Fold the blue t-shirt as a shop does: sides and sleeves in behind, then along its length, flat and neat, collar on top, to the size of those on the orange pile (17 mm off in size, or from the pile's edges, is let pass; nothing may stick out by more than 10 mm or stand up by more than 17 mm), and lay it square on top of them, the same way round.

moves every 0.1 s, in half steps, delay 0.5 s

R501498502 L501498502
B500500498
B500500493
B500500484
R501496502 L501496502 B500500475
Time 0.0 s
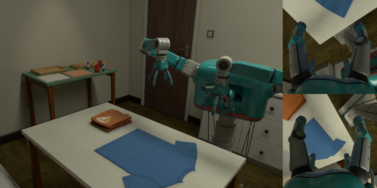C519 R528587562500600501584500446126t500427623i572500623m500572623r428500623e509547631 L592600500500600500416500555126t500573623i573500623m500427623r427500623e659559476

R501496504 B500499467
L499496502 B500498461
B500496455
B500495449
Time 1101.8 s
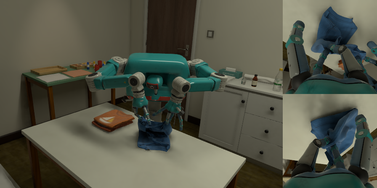C519 R504627524517599500587485546000t500493625i576500622m500507627r425500622e434590562 L535629516476597505453493412000t500504623i576500621m500492621r415500618e607583556

R499522487502500501500 L499520489
R499522487 L499520489501498498500
R499522487 L501522490
R499522487 L500520492500498500500
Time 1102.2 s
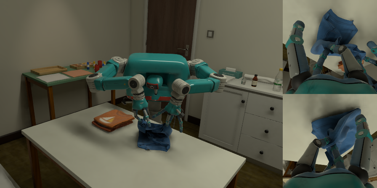C519 R504630522517599501587485546000t500493625i576500622m500507627r425500622e435591562 L535631514477597505454493411000t500504623i576500621m500492621r415500618e606584556

R501524490500498500500 L500520494501498498500
R501524490502498501500 L500520494503498497500
R500522492502500501500 L500520494503498497500
R500522492 L500520494503496497500
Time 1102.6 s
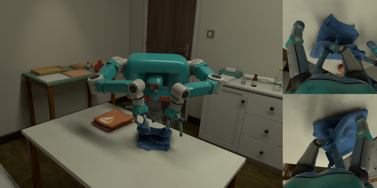C519 R504635519517599502587484546000t500493625i576500622m500507627r425500622e437594562 L535636512478597505455495411000t500504623i576500621m500492621r415500618e603586555

R500520494502500501500 L499518496503496497500
R502518494 L499516498
R501514496 L501514498501500498500
R501512498500500500500 L500512500503500497500
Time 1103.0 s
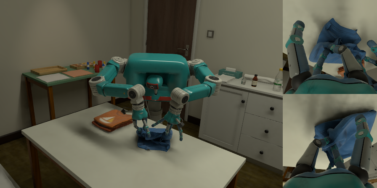C519 R504641516517599503587484547000t500493625i576500622m500507627r425500622e439596562 L535642510480598507456497410000t500504623i576500621m500492621r415500618e600588555

R501508498 L500508500
R501504498 L500502500500498500500
R500500500 L500500500
hold
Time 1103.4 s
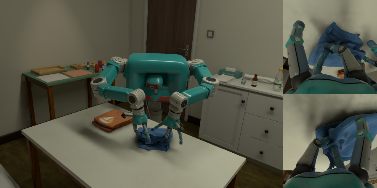C519 R504646515517598504587483546000t500493625i576500622m500507627r425500622e441598562 L535646509481598508458499409000t500504623i576500621m500492621r415500618e597590556

R499498502
hold
R499498502502500501500
hold
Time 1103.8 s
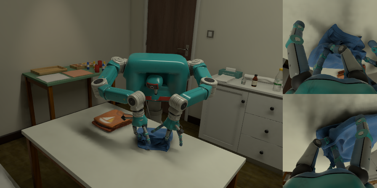C519 R504648514517598505587483546000t500493625i576500622m500507627r425500622e442599562 L535648508482598509459501409000t500504623i576500621m500492621r415500618e595591556

L499498502501500498500
R502498501 L501500502
R500502500 L502502501501500498500
R500506500 L502504499502500499500
R500508500501500502500 L501506498503500497500
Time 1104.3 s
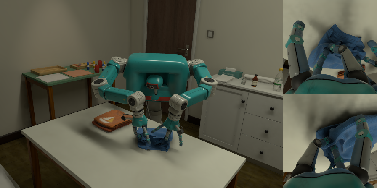C519 R504649514517598505587483546000t500493625i576500622m500507627r425500622e442599562 L535648508482598509459501409000t500504623i576500621m500492621r415500618e594591556

R498508499 L501506498501500496500
R500506500502500501500 L501506498501500496500
R499506502 L500504500
R499504502 L500502500501500498500
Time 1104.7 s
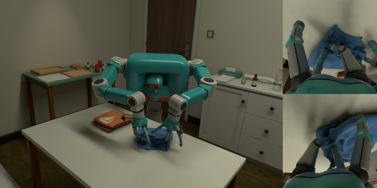C519 R504649514517598505587483546000t500493625i576500622m500507627r425500622e443599562 L535649508483598510459502409000t500504623i576500621m500492621r415500618e594591556

R500502500 L502502501
hold
hold
hold
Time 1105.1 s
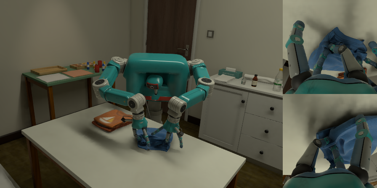C519 R504651513516599506587483546000t500493625i576500622m500507627r425500622e444600562 L535651507485598511459504409000t500504623i576500621m500492621r415500618e590592556

R498498501499500504500t500521485i502500499m500467476r498500499 L498496499498502499500t500481486i502500500m500524483r499500499
R496498501498500506500t500506493i510500495m500486489r490500495 L497496497496502499500t500496494i510500495m500509493r496500497
R496498499496500507500t500488498i514500492m500509496r487500493 L497496495497500497500t500514499i512500493m500491500r493500495
R494500498496500507500t500484499i514500491m500519497r484500490 L498496493497500497500t500517500i514500491m500483502r492500494
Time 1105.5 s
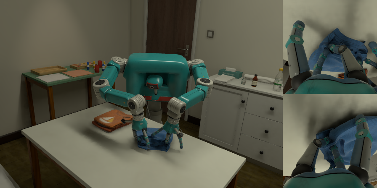C519 R504653513516598507587482546000t500493625i576500622m500507627r425500622e444601562 L535652507487598512459505409000t500504623i576500621m500492621r415500618e589592556

R492500498496500507500t500482500i510500493m500522497r487500491 L498498493496500499500t500521501i513500491m500480503
R491498495496500505500t500489500i509500493m500516499 L498498491496500499500t500512501i510500493m500487503
R489498495498500506500t500496500m500507500r495500496 L499498489497500497500t500505500m500495501r497500497
R487500496498502508500t500501500 L497498489495500496500r497500497
R487500496496500507500t500501500m500500501 L497498487t500499500r496500497
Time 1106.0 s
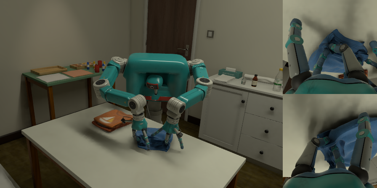C519 R503653513512599506588487546002t500491623i583500618m500507625r417500618e445600562 L535652506488599510459504409002t500507622i583500618m500492620r414500617e588592556

R487498494496500507500m500499500 L497496487496500499500r497500497
R487496494498500506500 L496496486496500499500
R487496494498500506500 L496496486494500498500r497500497
R487498496496500505500 L499496489r497500498
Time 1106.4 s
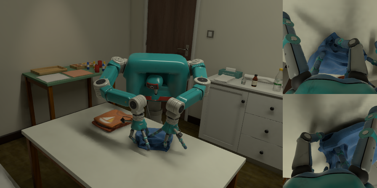C519 R501653512508600504588492546038t500474623i595500610m500525623r405500609e445599561 L535652504489599508459503409038t500526623i596500609m500475623r409500613e585591557

R488496497 L500496492497500497500
R490494497 L500492494495500496500
R492490498 L500490494r496500496
R494486500 L503484497498498499500
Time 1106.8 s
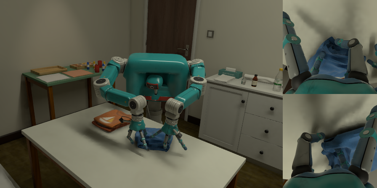C519 R498654510502600502589497546037t500475623i596500609m500525623r404500609e445599561 L534652500491599505459501409037t500525623i596500609m500475623r409500613e579591558

R495480503500502500500 L500480500501496498500
R495478503 L504476501501494498500
R495478503 L503478503501494498500
R498478501500502500500 L508480500501494498500
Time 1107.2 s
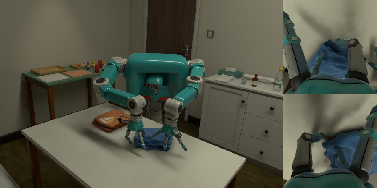C519 R495653509500600500589500546037t500475623i596500609m500525623r404500609e444598561 L533652498492600502459498409037t500525623i596500609m500475623r407500612e576590558

R498480501e497484497 L506482502501492498500
R497482503500502500500 L506484502501484498500
R496484505500502500500 L510486503501476498500
R498484506501502498500 L513486506502474501500
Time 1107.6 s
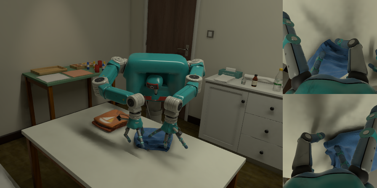C519 R494650509500600500589500545036t500475623i596500609m500525623r404500609e443597561 L534648497493600501461499408037t500525623i596500609m500475623r404500609e575588558

R499484504501502498500 L514488508502474501500
R499484504501502498500 L516488511502474501500
R498484506501502498500 L518488511501472498500
R498484506 L518488511501472498500
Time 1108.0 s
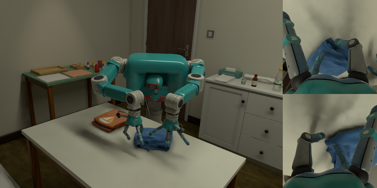C519 R493646509500600500590500544036t500475623i596500609m500525623r404500609e442594561 L535645497495600501469499405037t500525623i596500609m500475623r404500608e577586558

R501486504500502500500 L518490511502474501500
R501488504502504499500 L516490511502474501500
R501488504 L514490510502472501500
R501490504501502498500 L509492511502472501500
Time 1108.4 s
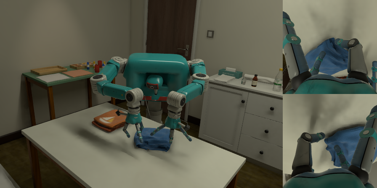C519 R493644510501600501590499543036t500475623i596500609m500525623r404500609e440593561 L538643498495600501488501401037t500525623i596500609m500475623r404500608e584585556

R501490504 L507492510502472499500
R501492504500502500500 L506492508502472499500
R503492505500502500500 L504492507500470500500
L502492507502468501500
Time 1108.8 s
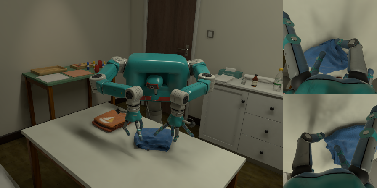C519 R493641511502600501591498541036t500475623i596500609m500525623r404500609e440592561 L542641500495600501509502400037t500525623i596500609m500475623r404500608e592584555

R503494503501500498500 L502494507502468499500
R504492501 L500494508502468499500
R506492502 L500492508502468499500
R508494502500502500500 L500492508502468499500
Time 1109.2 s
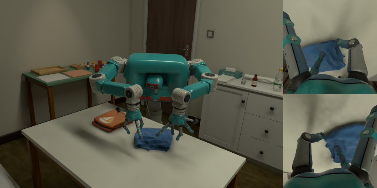C519 R493640511503600502592497540036t500475623i596500609m500525623r404500609e439591561 L544640502495600502531503405037t500525623i596500609m500475623r404500608e595584555

R506496502 L498494508502468499500
R506494502 L496496507502468499500
R506494502 L495494509502468501500
R508496502501500498500 L493494509500468500500
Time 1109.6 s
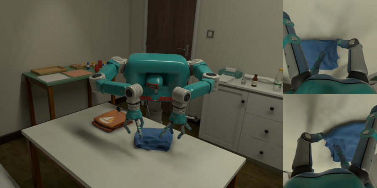C519 R494639511504600502592496539036t500475623i596500609m500525623r404500609e439591561 L544639503495600502553504415037t500525623i596500609m500475623r404500608e597583555

R508496500 L494496507501470498500
L496498505502482499500
hold
hold
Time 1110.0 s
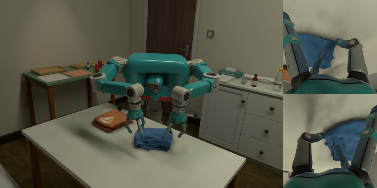C519 R495638511504600502592496539036t500475623i596500609m500525623r404500609e441591561 L544638504496600503573505431037t500525623i596500609m500475623r404500608e597583555

L499496502
hold
hold
hold
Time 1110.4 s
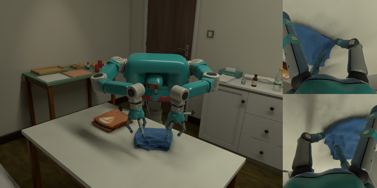C519 R497638511505600503592495539036t500475623i596500609m500525623r404500609e442591560 L543638506496600503585505448037t500525623i596500609m500475623r404500608e597583555

L499496502
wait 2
R501500502500502500500t500496500m500504500 L499500502t500504500m500496500
R504504501 L497504503
R506508500501500498500 L493508504499498502500
R506512500 L490512506
R509514498499502496500 L490516506501500502500
R509518498 L490518506501500504500
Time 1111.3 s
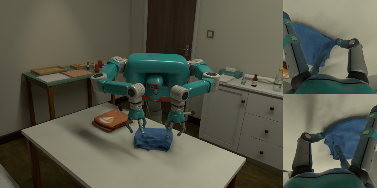C519 R497638511505600503592495538036t500475623i596500609m500525623r404500609e442591560 L543638506496600503585505448037t500525623i596500609m500475623r404500608e597583555

R509518498501502496500 L490518506501498504500
R508518500501500496500 L492520506501498504500
R506520502501500496500 L493522504503498505500
R504522501501502496500 L495520503
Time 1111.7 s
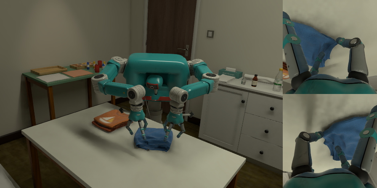C519 R498641511506600503592493538044t500471623i596500609m500529623r404500609e443592560 L541641506495600503585506448045t500529623i596500609m500471623r404500608e597584555

R502520501 L498518501
R500516500 L499518502
R499518502 L501518502
R499518502 L501518502
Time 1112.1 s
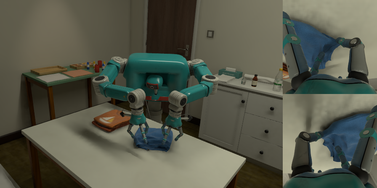C519 R500645510509600504592490537044t500471623i596500609m500529623r404500609e444595561 L539646507491600504586510449045t500529623i596500609m500471623r404500608e596587555

R499516502 L499516502
R499514502 L499514502
R499512502 L500512500
R499508502 L500510500
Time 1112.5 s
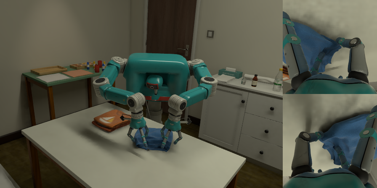C519 R500650510510599504593489536044t500471623i596500609m500529623r404500609e444598561 L538651507490599505586511450045t500529623i596500609m500471623r404500608e595590556

R499506502 L499506502
R501504502 L501502502
hold
hold
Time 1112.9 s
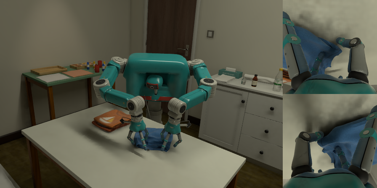C519 R500654510510599504593489536044t500471623i596500609m500529623r404500609e445600561 L539655507490599505586511450045t500529623i596500609m500471623r404500608e595592556

hold
hold
R500498500 L499498502
R500502500 L499502502
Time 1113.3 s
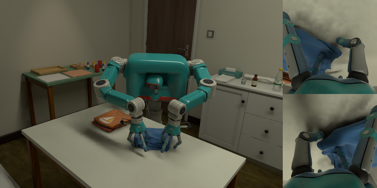C519 R501656510510599504593489536044t500471623i596500609m500529623r404500609e445601562 L539656507490599505586511450045t500529623i596500609m500471623r404500608e594593556

R499504502 L499504502
R499504502 L499504502
R499504502
L499502502
R499502502
R499504502m500501501
L501502502
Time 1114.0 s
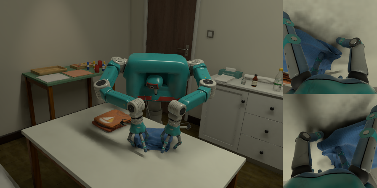C519 R501657510510599504593489536044t500471623i596500609m500529623r404500609e445601562 L539657507490599505586511450045t500529623i596500609m500471623r404500608e594594556

hold
Rm500502501 L500504500
Lm500498501
Rt500499500 L501502502
Rt500499501
Rm500502502
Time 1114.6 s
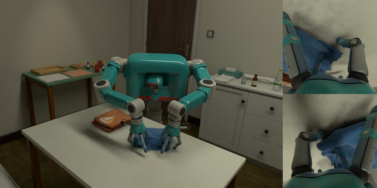C519 R501657510511599504593488536044t500471623i596500609m500529623r404500609e445602562 L538658507490599505586511450044t500529623i596500609m500472623r404500608e594594556

R499504502500498500500t500504501m500497501 L500502500502500501500t500496500m500503501
R502504501t500505500m500496500 L500502500503500505500
R504506501502498499500t500506500m500495500 L499502502505500505500t500496501m500504501
R505506504t500506500m500495500 L499502502505500505500t500496500m500504500
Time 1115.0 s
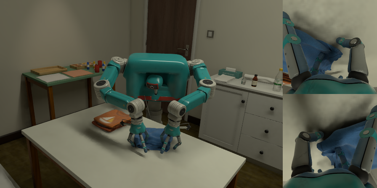C519 R501657510511599504593488536044t500471623i596500609m500529623r404500609e445602562 L538658507490599505586511450044t500529623i596500609m500472622r404500608e594594556

R505504504503500497500t500505500m500496500 L495502503503500505500t500496500m500505500
R505504504t500505500m500496500 L495504505503500505500t500495500m500505500
R505504504501500496500t500505500m500496501 L495504505503500505500t500496500m500505500
R505504505502500494500t500505500 L495502505503500505500t500496500m500505500
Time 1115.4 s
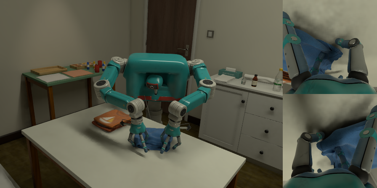C519 R501657510512599504592488537039t500475623i596500609m500527623r404500609e445602562 L538658507487599507585514450039t500526623i596500609m500473623r404500608e594595556

R505504504502500494500t500505500m500496501 L495502505505500505500t500496500m500505500
R507504504504500493500t500505500m500496500 L495504505505500505500m500504500
R507504504504500493500t500505500m500495500 L495504505503500505500t500496500m500504500
R505506504504500493500t500505500m500496500 L495504505t500497501m500504501
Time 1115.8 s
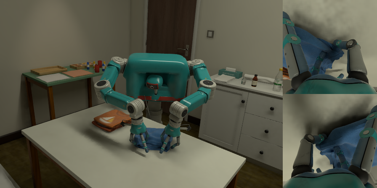C519 R502657511514599506592485537028t500481623i596500609m500523622r404500609e446602562 L537658508484598509585519450029t500520623i596500609m500478623r404500608e594595556

R505504504502500494500t500505500m500496500 Lt500497501m500504501
Rt500505500m500496500 L497504503t500496501m500504501
Rt500505500m500496501 Lt500495500m500505500
R501504502t500506499m500496500 Lt500495500m500499500
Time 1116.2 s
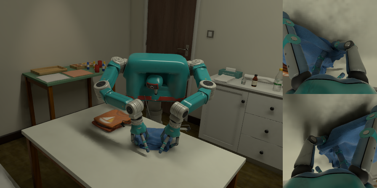C519 R503657511519598508591479536017t500487623i596500609m500518623r404500609e445603562 L536658509480597512584523451019t500515622i596500609m500483623r404500608e594596557

Rt500506499m500501500 Lt500494500m500499500
Rt500510495i499500501m500487494r501500501 Lt500494500
Rt500517488i497500503m500476485r503500503 Lt500494499
Rt500522483i494500505m500467477r506500505 Lt500493499
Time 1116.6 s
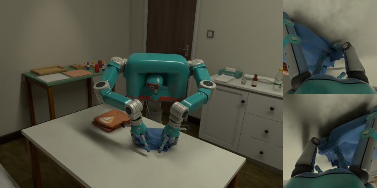C519 R504657511522597508590476536010t500492624i596500609m500515623r404500609e445604563 L535658509479597512584524451011t500512624i596500609m500487623r404500608e594596557

Ri493500505r506500505 L499504502
Ri494500504m500469478r506500504 Lt500490494i499500500m500513494r501500502
Ri495500504r505500504 Lt500482487i497500502m500525485r503500503
Ri494500504r506500504 Lt500477481i495500504m500533477r505500504
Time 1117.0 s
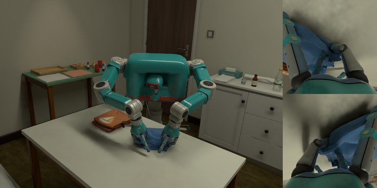C519 R504657511522597508590476536007t500495624i596500609m500515623r404500609e445604563 L535658509479597512584524451008t500507624i596500609m500486623r404500608e594597557

Rr506500504 Lt500478482i495500504m500531478r505500504
Ri495500503r504500503 Lt500478483i496500503m500530479r505500504
Ri495500503r504500502 Li497500502r505500504
Ri495500503 Lr506500504
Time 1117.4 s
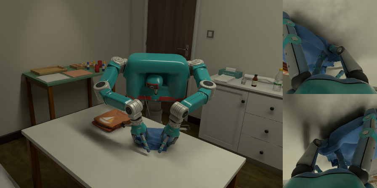C519 R504657512523597509590476536003t500496622i588500615m500513622r411500615e445604563 L535658509479597512584524451004t500503624i594500610m500485623r404500609e594596557

Rr501500500 Lr506500504
Rr502500501 Li501500499r506500504
Rr504500502 Lr506500503
Lr506500503
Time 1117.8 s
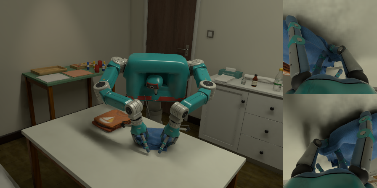C519 R504657512523597509590476536003t500496622i583500618m500513622r416500618e445604563 L535658509479597512584524451003t500503623i586500617m500487622r410500613e594597557

R498504501500498500500 Li503500498r505500503
R498502501r502500501 L499500502499500502500r505500503
R498498501500496500500r502500501 L499496502499498504500r504500502
R499496502498494499500 L502494501501498504500r502500501
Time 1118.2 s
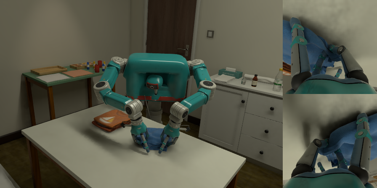C519 R504657512523597509590476536003t500496622i579500621m500513622r419500619e445604563 L535658509479597512584524451003t500503623i583500619m500487622r415500617e594597557

R499492502496492499500 L501490502501500504500
R499488502497490497500 L499486502500500506500r501500500
R499484502497490497500 L499484502502500509500r501500500
R499484502497490497500 L501484502502500509500
